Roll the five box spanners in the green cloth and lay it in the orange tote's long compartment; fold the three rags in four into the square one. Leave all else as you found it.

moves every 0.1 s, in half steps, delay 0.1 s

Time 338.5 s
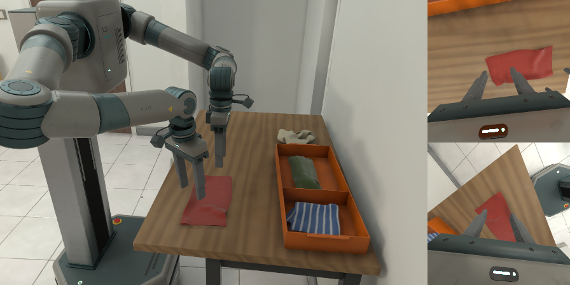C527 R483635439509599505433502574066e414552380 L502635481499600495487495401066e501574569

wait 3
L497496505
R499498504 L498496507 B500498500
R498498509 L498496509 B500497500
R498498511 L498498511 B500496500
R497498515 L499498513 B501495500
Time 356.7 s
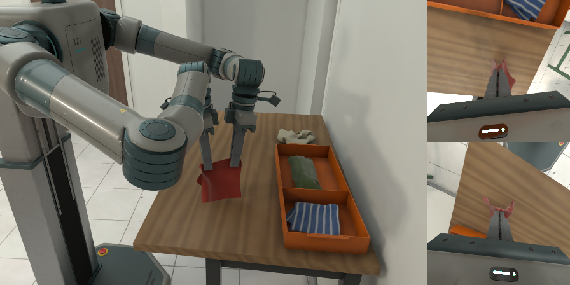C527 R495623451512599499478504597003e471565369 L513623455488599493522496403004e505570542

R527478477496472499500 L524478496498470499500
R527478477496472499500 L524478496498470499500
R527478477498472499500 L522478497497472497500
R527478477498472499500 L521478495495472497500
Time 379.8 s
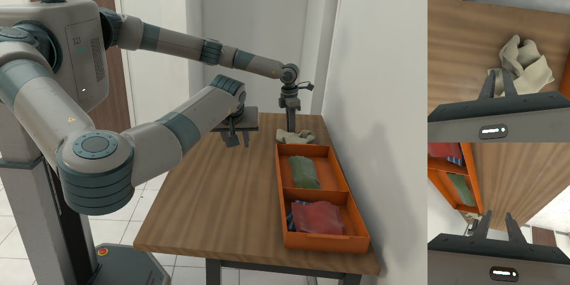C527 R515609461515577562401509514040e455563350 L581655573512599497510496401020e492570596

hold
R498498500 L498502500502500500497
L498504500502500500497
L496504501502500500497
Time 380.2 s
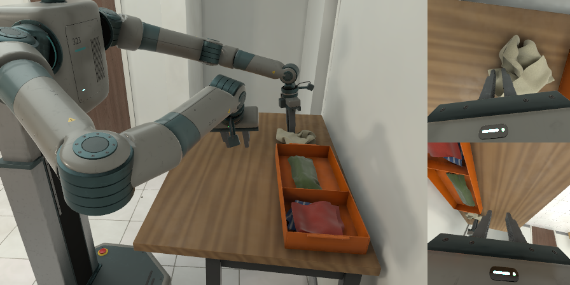C527 R515609461515577562401509513040e455563350 L581655573512599498510496401017e492570596

L496504501500500500491
L496504501500500500497
L497504503500500500506
hold
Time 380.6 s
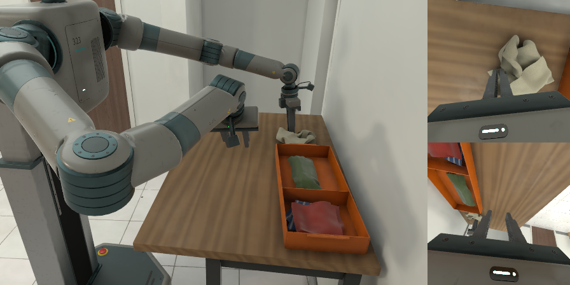C527 R515609461515577562401509513040e455563350 L581655573512599497510496401013e492570596

hold
L496504501502500500493
L496504501502498500493
L496504501502500500495
hold
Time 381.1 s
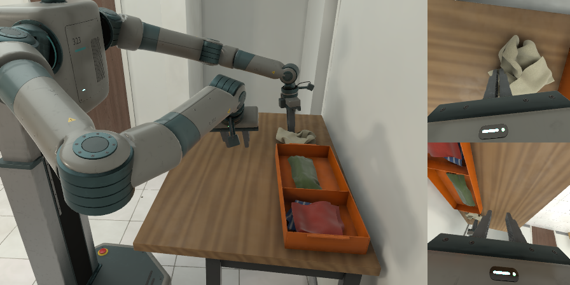C527 R515609461515577562401509513040e455563350 L581655573512599498510496401004e492570596

L497506503500500500500
hold
L497506503500500502490
hold
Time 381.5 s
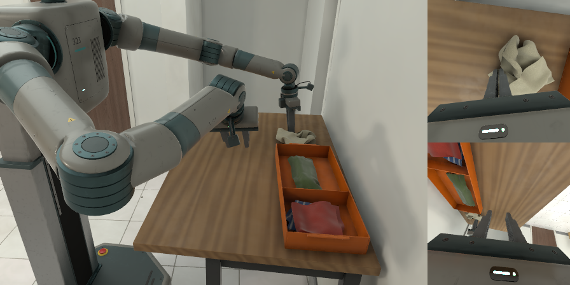C527 R515609461516577562401509514040e455563350 L581655573513599497510496401004e492570597

hold
hold
hold
L494490501500498500500
L488478503500496498500
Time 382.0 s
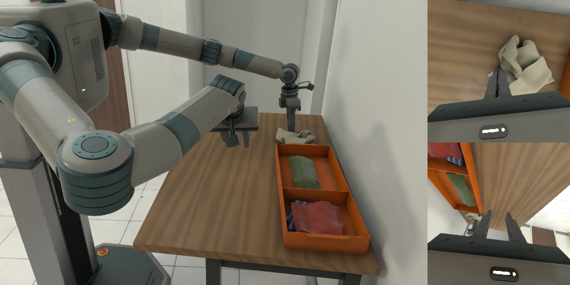C527 R515609461515577562401509514040e455563350 L581655573512599497510496401004e492570596

L482456504501494498500
L479438505500492498500
L474416504499492496500
L472404505499490496500
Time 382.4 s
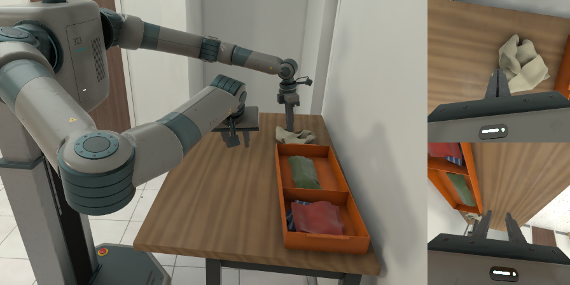C527 R515609461515577562401509513040e455563350 L579647573514599498514496401002e489567603

L470398503499488494500
L467400500497486497500
L464402496497484497500
L463404492497484495500
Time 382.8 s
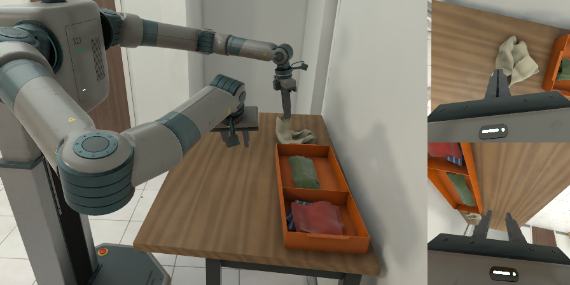C527 R515609461515577562401509514040e455563350 L574632574517599498520495402002e485560611

L460408489497482495500
L459410485495480495500
L457414482495480495500
L456418480493478496500
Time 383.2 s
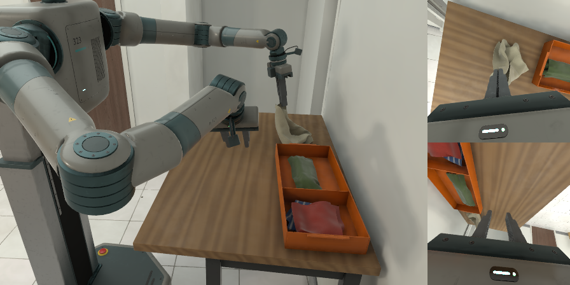C527 R515609461515577562401509513040e455563350 L568618572520598498530492405002e481555617

L456420478492478494500
L456420478492476494500
L454420478492478494500
L456420478492478494500
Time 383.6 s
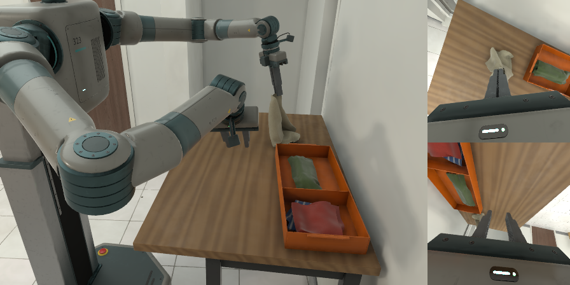C527 R515609461515577562401509513040e455563350 L562606568525597497541487410002e478551622

L456420478492478494500
L456422478493478496500
L455422476493476496500
L455422474492476494500e496468507
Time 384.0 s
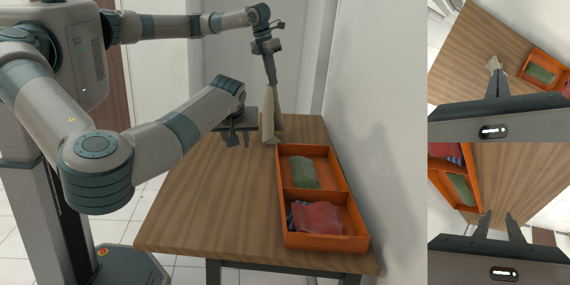C527 R515609461515577562401509513040e455563350 L555594565528596496551482416002e475548625

L454426470492476494500e497472505
L451428468490476494500e497472505
L452434464491476496500
L451438460491474496500
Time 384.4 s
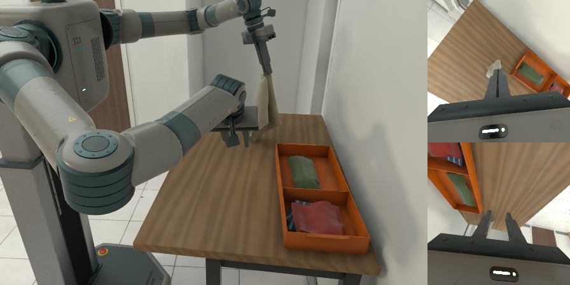C527 R515609461515577562401509513040e455563350 L548583561532595496561476425002e474543626

L452446454489474498500
L451450450489474498500
L450458446489472498500
L450464444490472500500
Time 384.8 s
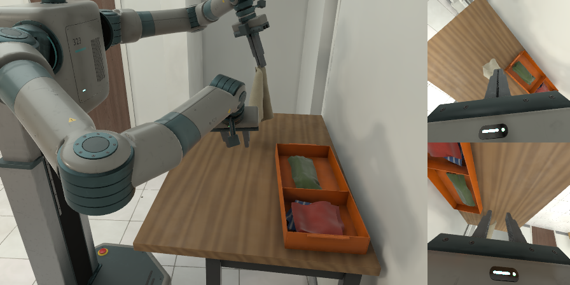C527 R515609461515577562401509513040e455563350 L541575553534594496571471435002e476540624

L451468442490472500500
L451472440488472501500
L451472440488472501500
L450472438488472501500e527470469
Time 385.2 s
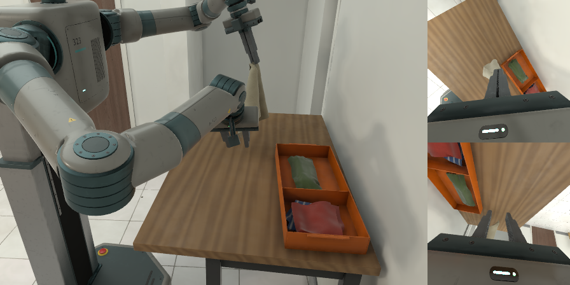C527 R515609461515577562401509513040e455563350 L533570544535593495580467449002e480539620

L451472440490472500500e526460471
L453472439490472500500e527456467
L454474443490474500500
L456476447490476500500e525464465
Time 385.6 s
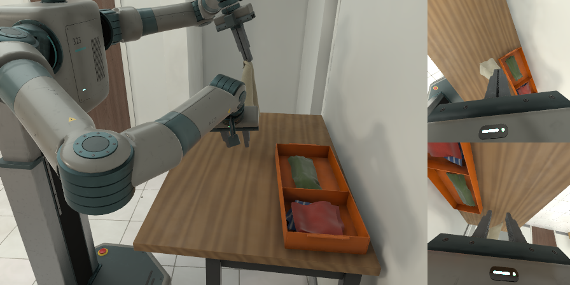C527 R515609461515577562401509513040e455563350 L526566535536593496586465463002e484532615

L465480457492480500500e518466473
L472484468494484499500e512466481
L481490480e507480488
Le503488495
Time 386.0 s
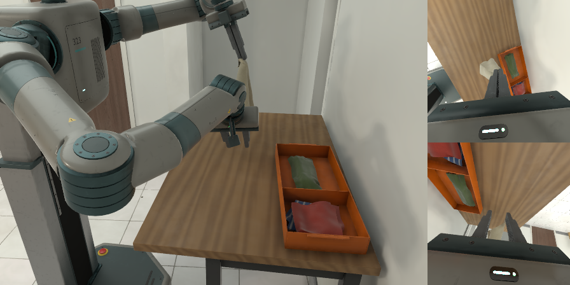C527 R515609461515577562401509513040e455563350 L522564529537593496589463473002e486527612

hold
L498498499498500500500
hold
hold
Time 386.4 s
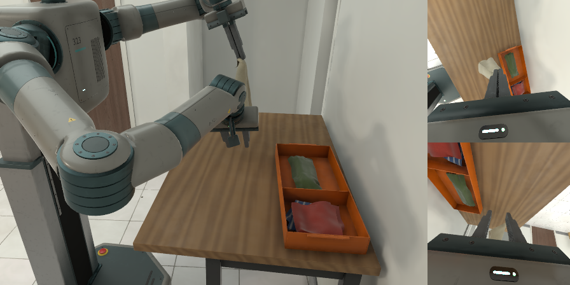C527 R515609461515577562401509513040e455563350 L521564528537593495589463474002e486526612

hold
hold
hold
hold
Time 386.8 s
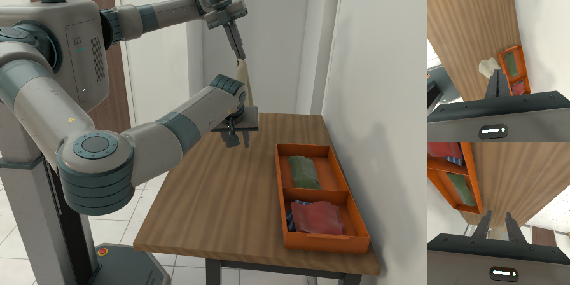C527 R515609461515577562401509513040e455563350 L521564528537593495589463474002e486526612

hold
hold
hold
hold
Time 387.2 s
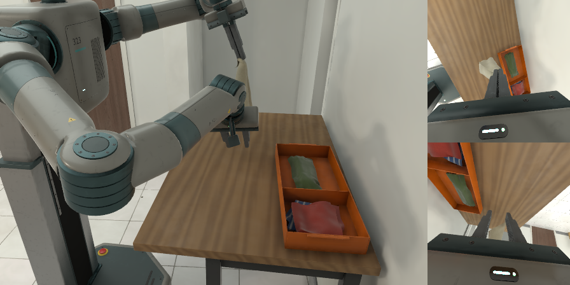C527 R515609461515577562401509514040e455563350 L521564528537593495589463474002e486526612

hold
hold
hold
hold
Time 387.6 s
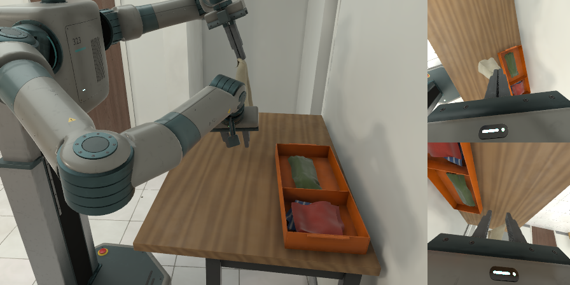C527 R515609461515577562401509514040e455563350 L521564528537593495589463474002e486526612

hold
hold
hold
hold
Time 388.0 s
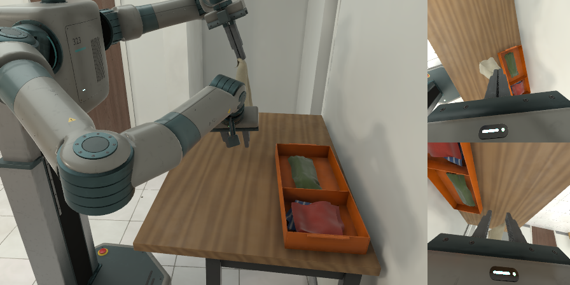C527 R515609461515577562401509513040e455563350 L521564528537593495589463474002e486526612

hold
hold
hold
hold
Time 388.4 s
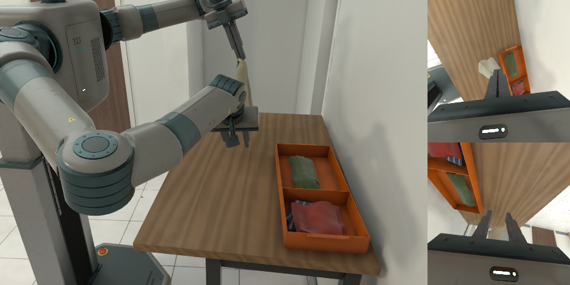C527 R515609461515577562401509513040e455563350 L521564528537593495589463474002e486526612

hold
hold
L498498499502506500500
L497500495504512501500
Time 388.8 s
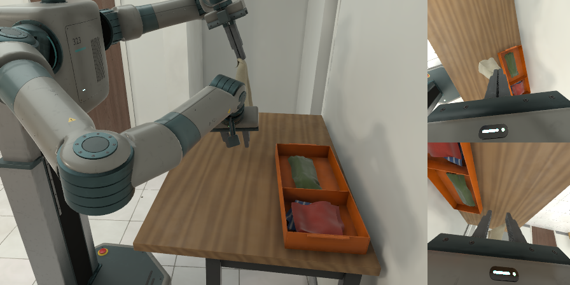C527 R515609461515577562401509513040e455563350 L521564528537593495589463474002e486526612

L496500491508522500500
L495502487510532500500
L494504485514540499500
L494504483515546501500
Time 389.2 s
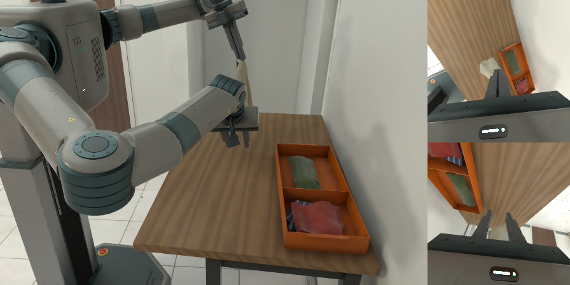C527 R515609461515577562401509514040e455563350 L521564527536593494584465459002e487526611

L494504483516548500500
L493504481516550500500
L493506481516550500500
L493506481515550501500
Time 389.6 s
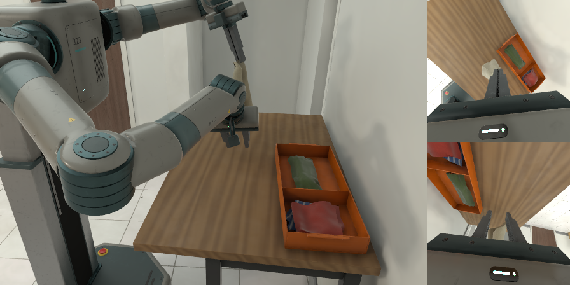C527 R515609461515577562401509513040e455563350 L521565524534594493570470435002e489527609

L493506481515550501500
L493504481514550499500
L491504481514550499500
L491504481514550499500
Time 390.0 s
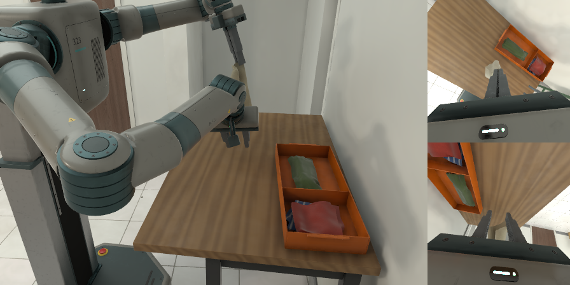C527 R515609461515577562401509513040e455563350 L520566521532594492550476417002e490527607

L493506481514550499500
L493506481514552499500e507498488
L493506481514552499500
L494506483514552497500
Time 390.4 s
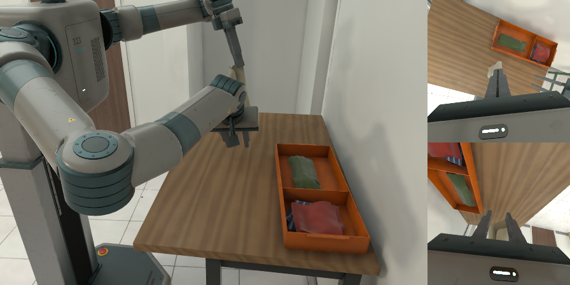C527 R515609461515577562401509513040e455563350 L519568518530595491525483405002e491527605

L494504483514550497500
L494504483514550497500
L493504481514550499500
L493506481512552499500
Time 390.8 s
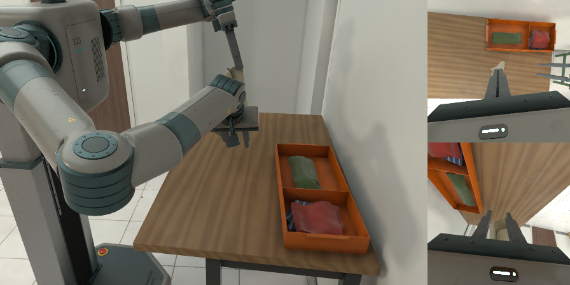C527 R515609461515577562401509513040e455563350 L519569515529595490498490400002e492528603

L493506481512552497500
L493506481512552497500
L494506483512550497500
L493506481512550497500
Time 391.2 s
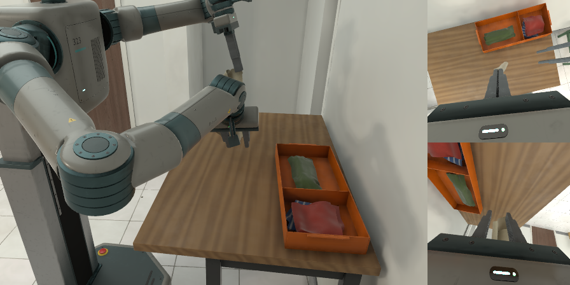C527 R515609461515577562401509514040e455563350 L518570512527596489470497405002e494529601

L493506481512550497500
L493506481512552497500
L493504481512552497500
L493504481511552495500
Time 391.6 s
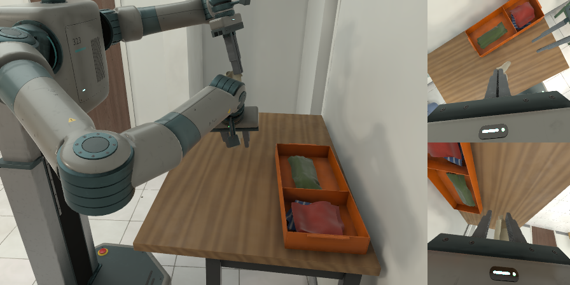C527 R515609461515577562401509514040e455563350 L517571509525596488445503416002e495529599

L493504481509550496500
L492506483509550496500
L492506483509552496500e505502488
L494506483509552496500
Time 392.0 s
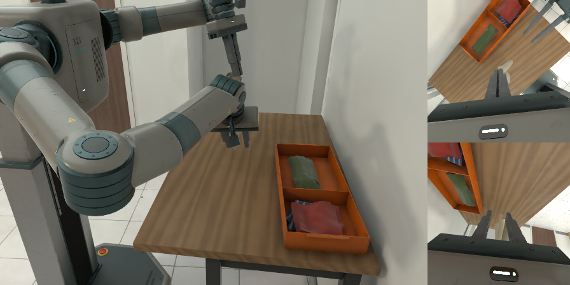C527 R515609461515577562401509513040e455563350 L517572506523596486425509435002e496530597

L493506481509552496500
L493504481509550496500
L493504481509552496500
L494504483509552496500
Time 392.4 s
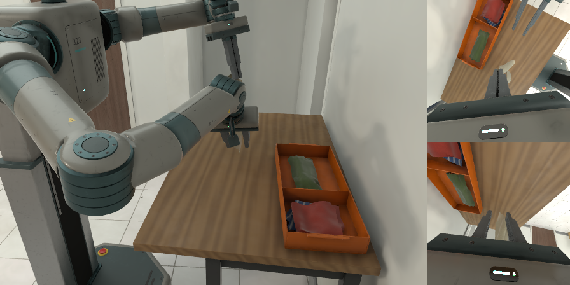C527 R515609461515577562401509514040e455563350 L516573503522597485410514459002e497530595

L494506483509552496500
L493506481509550496500
L494506483509548496500
L494504483507544494500
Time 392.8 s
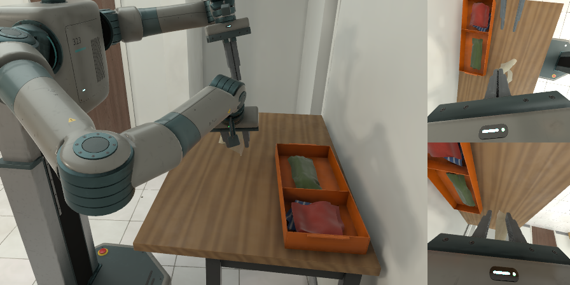C527 R515609461515577562401509514040e455563350 L515574501519597484403517486002e499531593

L495502487505536495500
L496502491503528497500
L495500495501518498500
L496500499502510500500
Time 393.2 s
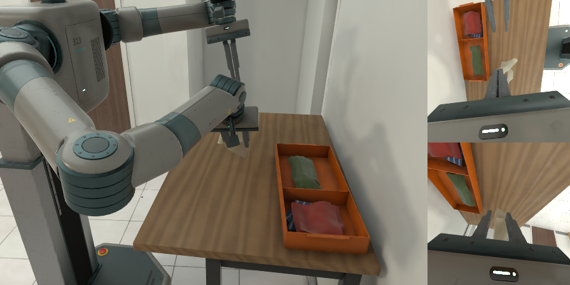C527 R515609461515577562401509513040e455563350 L515575499519597484402519503002e499532591

hold
L498498500
hold
hold
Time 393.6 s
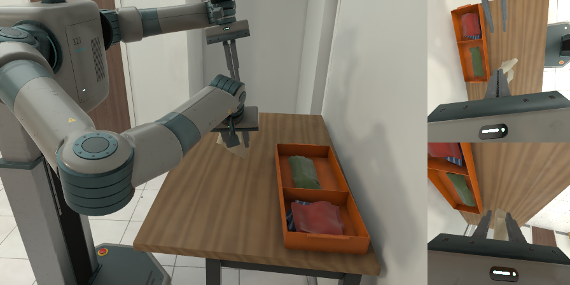C527 R515609461515577562401509513040e455563350 L515575499518597484402519505002e499532591

hold
hold
hold
hold
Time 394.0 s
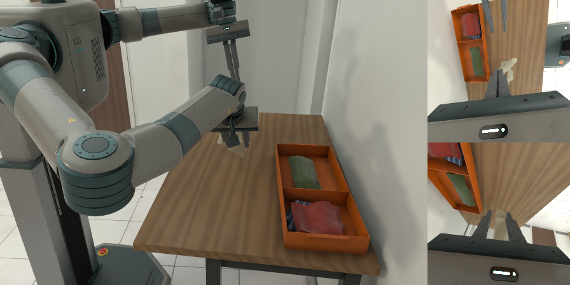C527 R515609461515577562401509514040e455563350 L515575499518597484402519505002e499532591

hold
hold
hold
hold
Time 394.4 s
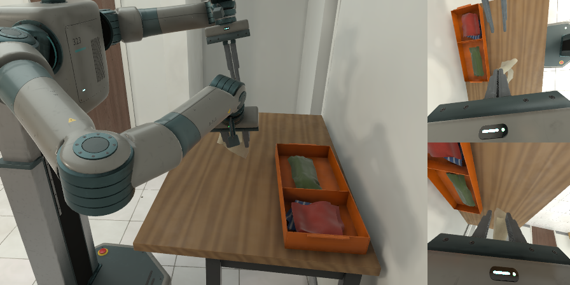C527 R515609461515577562401509514040e455563350 L515575499518597484402519505002e499532591

hold
hold
hold
hold
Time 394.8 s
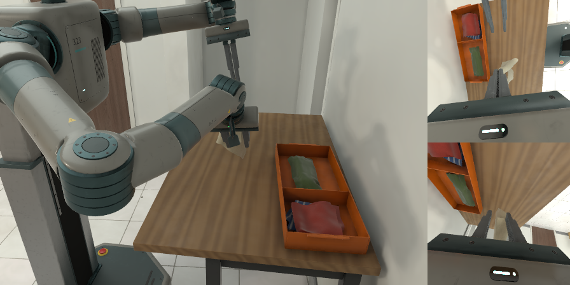C527 R515609461515577562401509513040e455563350 L515575499518597484402519505002e499532591

hold
hold
hold
hold
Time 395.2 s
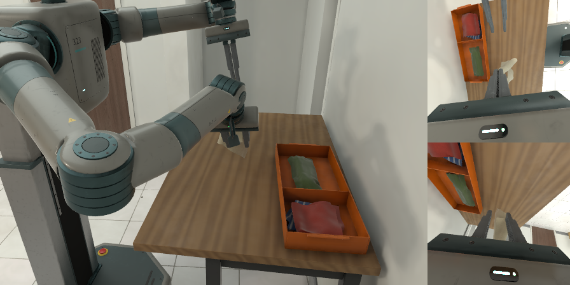C527 R515609461515577562401509513040e455563350 L515575499518597484402519505002e499532591

hold
hold
hold
hold
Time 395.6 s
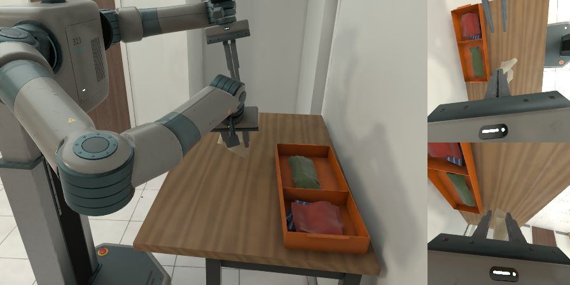C527 R515609461515577562401509513040e455563350 L515575499518597484402519505002e499532591

hold
hold
hold
hold
R497498503502500501488 L496498501500506500500
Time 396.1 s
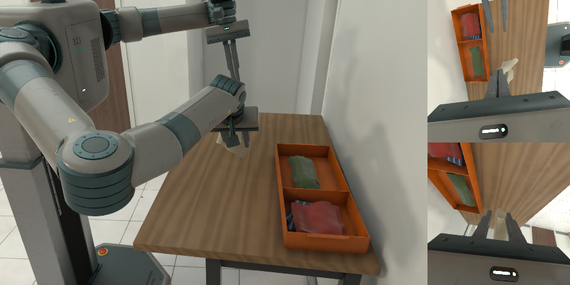C527 R515609461515577562401509514040e455563350 L515575499518597484402519505002e499532591

R496500507506498501500 L496496501500514500500
R495500512510498500500 L498494500500524500500
R495502514514498499500 L498492500500532500500
R494502518516500500500 L498492500500540500500
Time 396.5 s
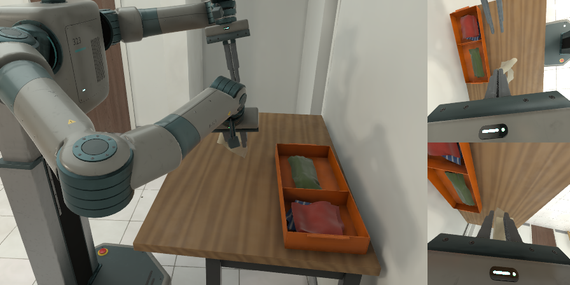C527 R514609462515575565401508513028e454565349 L515575499517597482403519512002e499533592

R491502521520500499500 L498492500500546500500
R491502523520498499500 L498492500500548500500e495504514
R491502523522498499500 L499492502500550500500e496504509
R491502523522498499500 L499490502500550500500
